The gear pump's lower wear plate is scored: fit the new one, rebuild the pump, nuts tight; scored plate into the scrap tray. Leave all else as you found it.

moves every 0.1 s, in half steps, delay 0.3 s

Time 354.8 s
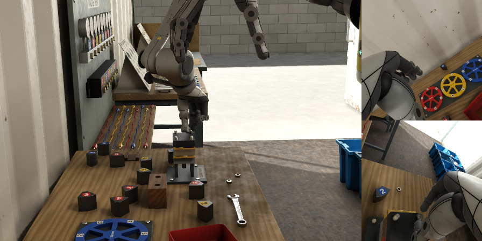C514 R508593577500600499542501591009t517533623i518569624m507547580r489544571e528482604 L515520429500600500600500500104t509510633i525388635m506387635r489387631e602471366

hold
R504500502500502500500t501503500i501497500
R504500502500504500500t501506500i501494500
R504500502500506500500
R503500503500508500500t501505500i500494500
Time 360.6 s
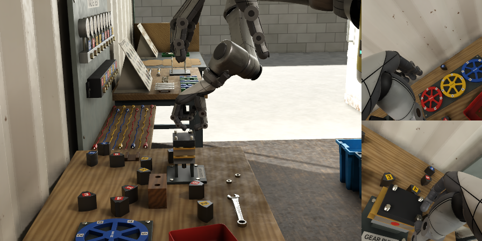C514 R507592578500600501400500501009t517533622i518569624m507547579r489543571e558492649 L515520429500600500600500500104t509510633i525388635m506387635r489387631e602471366

R500496500498386499500
R500496500498384499500e455468459
R498496499498382499500
R502498501499384497500e446524459
R502498501499384497500e441544455
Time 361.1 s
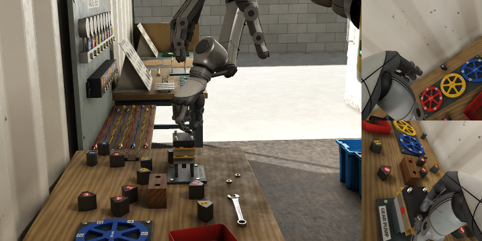C514 R507592578499600501450500413009t517533622i518569624m506547579r489543571e559483648 L515520429500600500600500500104t509510633i525388635m506387635r489387631e602472366

R505500504502384496500
R503498499501384498500e431534431
R502498496503384499500
R501498498503384499500
R501496498503384499500
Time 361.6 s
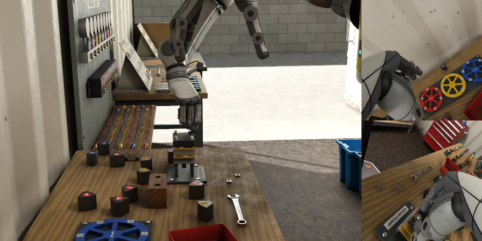C514 R507592578499600499550500414009t517533622i518569624m506547579r489543571e544489635 L515520429500600500600500500104t509510633i525388635m506387635r489387631e602472366

R503498497503384499500
R503496499503384499500
R503498499503384499500e465478420
R503500499503384499500
R504502502503386499500
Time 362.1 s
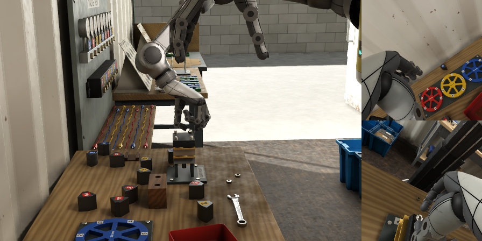C514 R508592577499600499600501501009t517533622i518569624m506547579r489543571e531489616 L515520429500600500600500500104t509510633i525388635m506387635r489387631e602472366

R504504502502400501500
R504504502502418501500e493494480
R502502501502452501500
hold
hold
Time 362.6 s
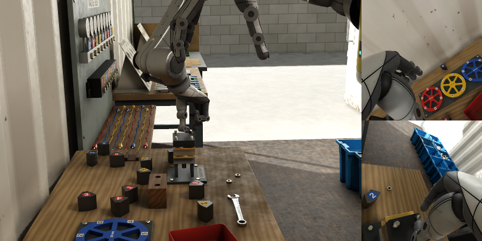C514 R508593577500600500556500583009t517533622i518569624m506547579r489543571e527483604 L515520429500600500600500500104t509510633i525388635m506387635r489387631e602472366

hold
R502496501500502500500t500502500i500498500
R502494501t501505500i501495500
R504494502500504500500
R504498502500504500500t501505500i501495500
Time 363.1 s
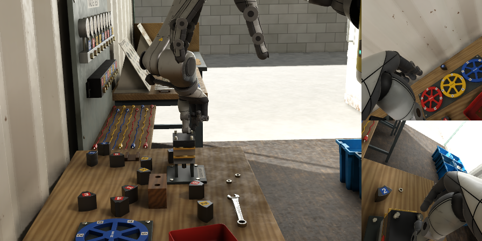C514 R508593577500600500544500590009t517533622i518569624m506547579r489543571e527483604 L515520429500600500600500500104t509510633i525388635m506387635r489387631e602471366

R501500503499504502500t501505500i500495500
R501500503499506502500t501505500i500495500
R502498501500508500500t501505500i500495500
R504498502500514500500t501504499i501496498
R504500502498532499500t501512495i502487493m500500498r500501498
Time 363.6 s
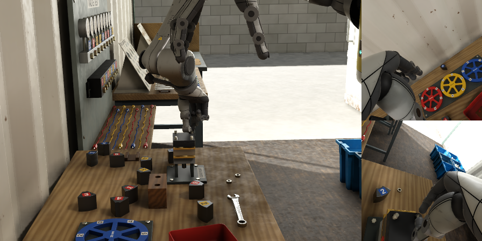C514 R508593577500600500547500588000t518540622i519563624m506547579r489543571e527483605 L515520429500600500600500500104t509510633i525388635m506387635r489387631e602471366

R501502503498556499500t502520490i504480487m500500496r500500497
R501502503500580500500t503522489i505478486r500500497
R501502503500598500500t503524488i505477485m500500497r500500497
R501504503499610502500t503524488m500500497r500500497
R501504503499618502500t503524488m500500497r500500497e525530559
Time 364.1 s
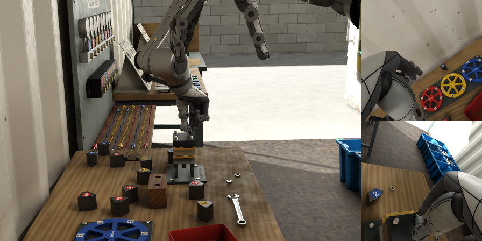C514 R508593577500600500567500574000t518540623i519562625m507547577r489544569e528486607 L515520429500600500600500500104t509510633i525388635m506387635r489387631e602471366

R503504503499622502500t503524488m500500497r500501497
R503504503500622500500t503524489i505477486m500500497r500501497
R503504503498622499500t503524488m500500497r500501497
R503504503499620502500t503524488m500501497r500501497
R503504503499622502500t503525488e566494579
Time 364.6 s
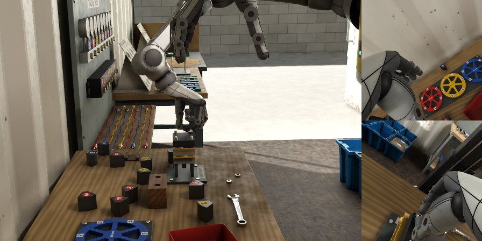C514 R507593577500600500599500485000t518540623i519562624m507547572r489544564e534493621 L515520429500600500600500500104t509510633i525388635m506387635r489387631e602472366

R503504503500622500500t503525488m500501498r500501499
R503506503498622499500t503525488m500501499r500501499
R503506503498620499500t503525488
R503506503500622500500t503525488
R504506502500618500500t503525488
